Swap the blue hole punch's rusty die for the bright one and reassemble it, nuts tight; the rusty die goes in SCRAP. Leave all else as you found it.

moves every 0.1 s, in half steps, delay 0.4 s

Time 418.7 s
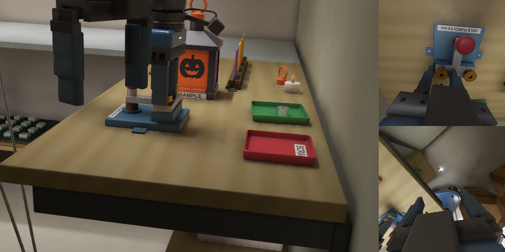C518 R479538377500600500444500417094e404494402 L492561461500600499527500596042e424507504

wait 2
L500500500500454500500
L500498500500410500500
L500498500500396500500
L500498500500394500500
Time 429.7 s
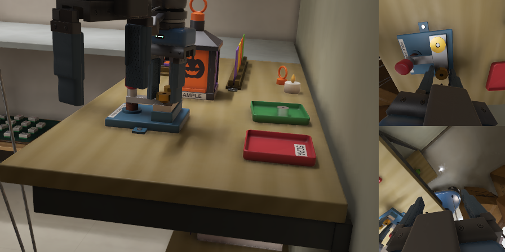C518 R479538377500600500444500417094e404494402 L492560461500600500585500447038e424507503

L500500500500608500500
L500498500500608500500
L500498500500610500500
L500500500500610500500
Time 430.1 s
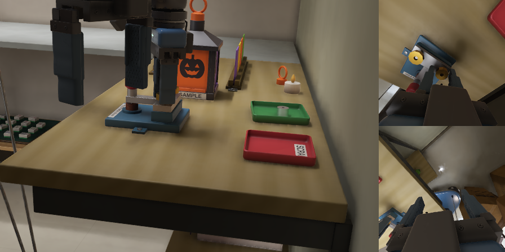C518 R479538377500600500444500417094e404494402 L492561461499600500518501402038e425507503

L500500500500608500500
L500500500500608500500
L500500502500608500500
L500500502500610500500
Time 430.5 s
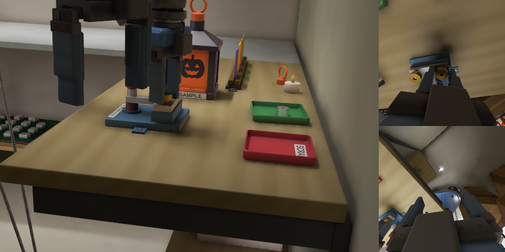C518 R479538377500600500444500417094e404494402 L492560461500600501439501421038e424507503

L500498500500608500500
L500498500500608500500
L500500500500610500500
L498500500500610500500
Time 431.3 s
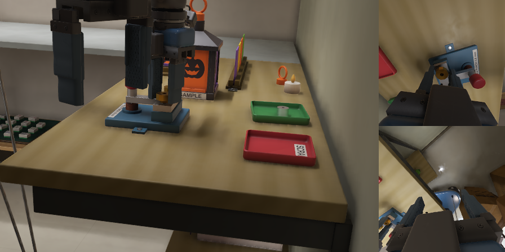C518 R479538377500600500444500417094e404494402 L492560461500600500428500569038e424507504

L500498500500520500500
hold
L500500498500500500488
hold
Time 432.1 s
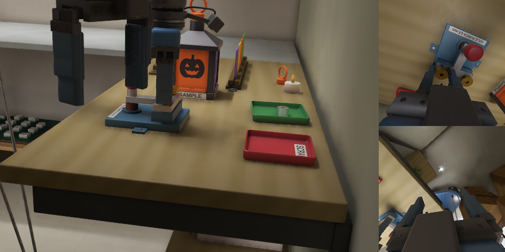C518 R479538377500600500444500417094e404494402 L492560461500600500500500600038e424507504

hold
L498500500500500500495
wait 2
L500500500500454500500
L500500500500406500500
L500498500500392500500
L500498500500392500500
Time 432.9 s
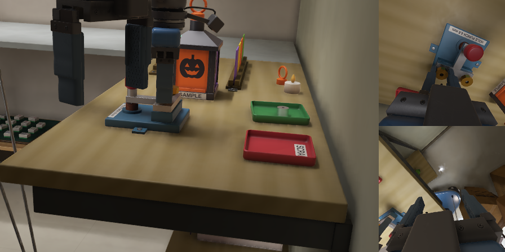C518 R479538377500600500444500417094e404494402 L492560461500600500499500600029e424507504

L500498500500392500500
L500498500500392500500
L500498500502392500500
L500498500502390500500
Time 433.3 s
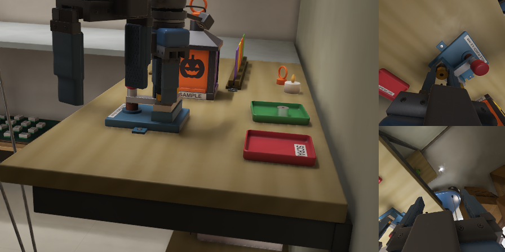C518 R479538377500600500444500417094e404494402 L492560461500600500446500584029e424507504

L500498500500390500500
L500498500500392500500
L500498500500392500500
L500498500500390500500
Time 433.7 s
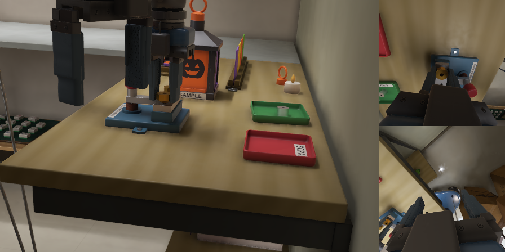C518 R479538377500600500444500417094e404494402 L492560461501600500401500517029e424507504

L500498500500390500500
L500498500500392500500
L500498500500392500500
L500498500500392500500
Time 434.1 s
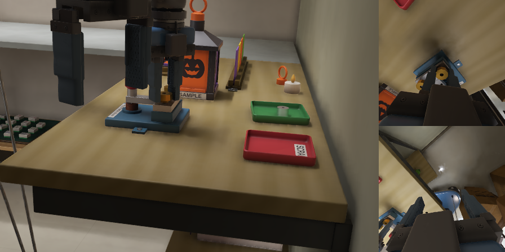C518 R479538377500600500444500417094e404494402 L492560461500600501421501438029e424507504

L500498500500392500500
L500498500500390500500
L500498500500390500500
L500498500500392500500
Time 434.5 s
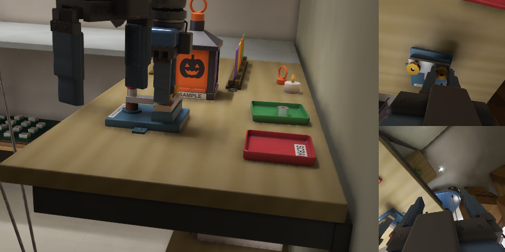C518 R479538377500600500444500417094e404494402 L492560461500600500494500400029e424507503

L500498500500392500500
L500498500500392500500
L500498500500392500500
L500498500500392500500
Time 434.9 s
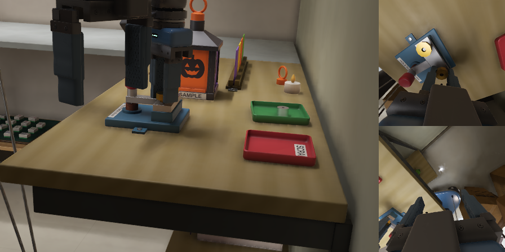C518 R479538377500600500444500417094e404494402 L492560461500600500570500429029e424507503

L500498500500390500500
L500498500500398500510
L500498500500438500508
L498498500500480500500
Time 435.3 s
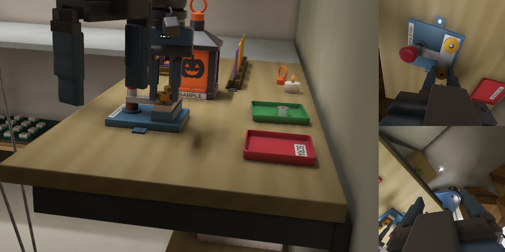C518 R479538377500600500444500417094e404494402 L492560461500600500600500504029e424507504

hold
hold
L500500500
L500500500500508500500
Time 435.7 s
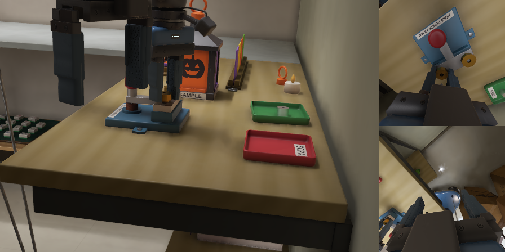C518 R479538377500600500444500417094e404494402 L492560461500600500575500566029e424507504

L500500500500546500500
L500500500500586500500
L500500500500602500500
L498500502500604500500
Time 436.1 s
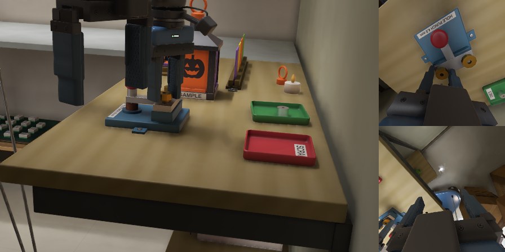C518 R479538377500600500444500417094e404494402 L492560461500600500574500567037e424507504

L498500502500606500500
L500498500500606500500
L500498500500606500500
L500500500500606500500
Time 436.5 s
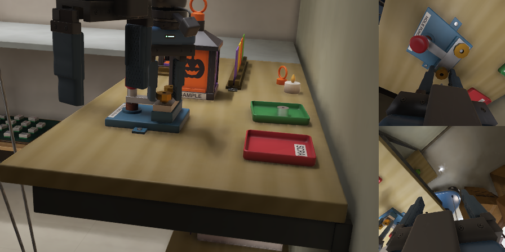C518 R479538377500600500444500417094e404494402 L492560461500600500598500519037e424507504

L500500500500606500500
L500500500500606500500
L500500500500606500500
L500500500500606500500
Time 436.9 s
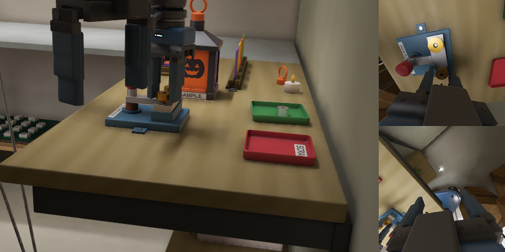C518 R479538377500600500444500417094e404494402 L492560461500600500581500441037e424507504

L500498500500606500500
L500498500500606500500
L500500500500606500500
L500500500500606500500
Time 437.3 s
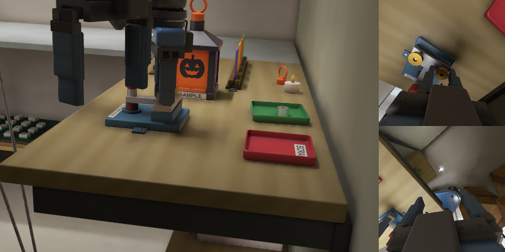C518 R479538377500600500444500417094e404494402 L492560461500600500513500401037e424507503

L498500500500606500500
L498498500500606500500
L500498500500606500500
L500500500500606500500
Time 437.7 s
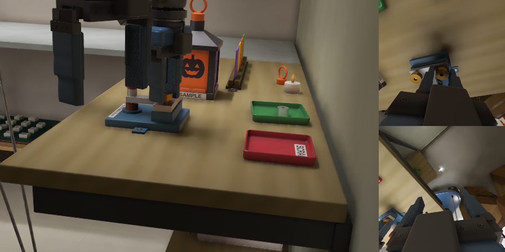C518 R479538377500600500444500417094e404494402 L492560461500600500436500423037e424507503

L500500500500606500500
L500500500500606500500
L500500500500606498500
L500500500500606498500
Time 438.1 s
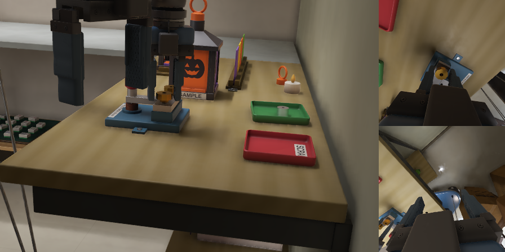C518 R479538377500600500444500417094e404494402 L492560461500600500400500494037e424507504

L500498500500606500500
L500498500500606500500
L500500500500606500500
L498500500500600500500
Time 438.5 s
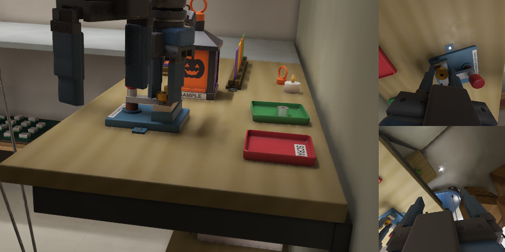C518 R479538377500600500444500417094e404494402 L492560461501600500427500568037e424507504

L498500500500562500500
hold
L500500500500502500500
L500498500500500500489
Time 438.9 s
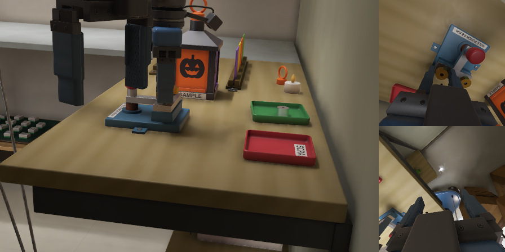C518 R479538377500600500444500417094e404494402 L492560461501600500500500600037e424507504

hold
hold
hold
L500500500
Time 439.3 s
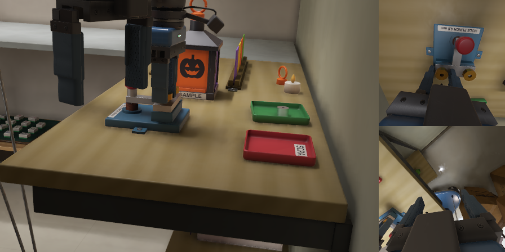C518 R479538377500600500444500417094e404494402 L492560461500600500527500596037e424507504

hold
L500500500500500500495
hold
hold
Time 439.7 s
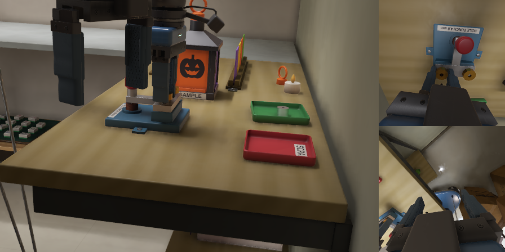C518 R479538377500600500444500417094e404494402 L492560461500600500527500596029e424507504

L500500500500454500500
L500500500500410500500
L500500500500396500500
L500500500500394500500
L500500500500394500500
L500500500500396500500
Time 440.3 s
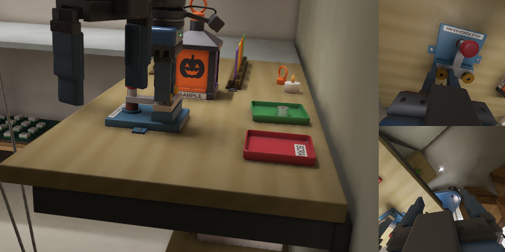C518 R479538377500600500444500417094e404494402 L492560461500600500503500600029e424507504

L500500500500394500500
L500500500500394500500
L500500500500394500500
L500500502500394500500
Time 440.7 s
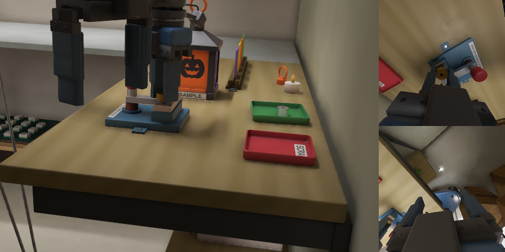C518 R479538377500600500444500417094e404494402 L492560461501600500430500571029e424507504

L500500502500394500500
L500500500500394500500
L500500500500394500500
L500500500500396500500
